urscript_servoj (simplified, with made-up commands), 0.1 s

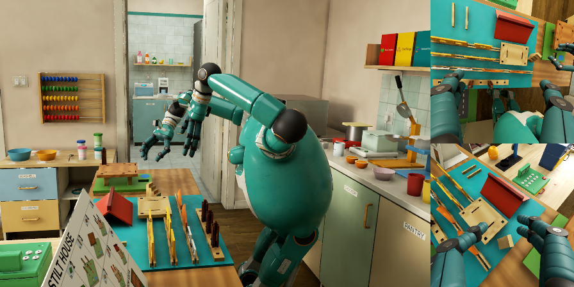R joints 114 56 -81 114 -103 46 -52, 507 53 192, 40 57 -72, 82 -57 0, 49, tips 0 -33 145, 12 33 146, -12 33 146. L joints 131 113 -76 122 -58 89 -35, 366 318 316, 30 -23 -92, 16 -94 29, 126, tips 0 75 145, 12 -73 147, -12 -73 147. Torso joints 443. Base. Camera 340 1560 578, -6 -98 -21, -100 5 3
right: servoj([1.9890, 0.9718, -1.4133, 1.9870, -1.7961, 0.7975, -0.9051])
right: rq_move(156)
right: set_thumb([0.000, -0.033, 0.145])
right: set_index([0.012, 0.033, 0.146])
right: set_middle([-0.012, 0.033, 0.146])
left: servoj([2.2833, 1.9743, -1.3335, 2.1361, -1.0175, 1.5567, -0.6063])
left: rq_move(0)
left: set_thumb([0.000, 0.075, 0.145])
left: set_index([0.012, -0.073, 0.147])
left: set_middle([-0.012, -0.073, 0.147])
set_torso([0.443])
set_base([0.000, 0.000, 0.0000])

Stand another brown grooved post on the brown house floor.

right: servoj([1.9973, 0.8949, -1.4205, 2.0124, -1.8056, 0.7568, -0.9266])
right: rq_move(155)
left: set_index([0.012, -0.074, 0.147])
left: set_middle([-0.012, -0.074, 0.147])
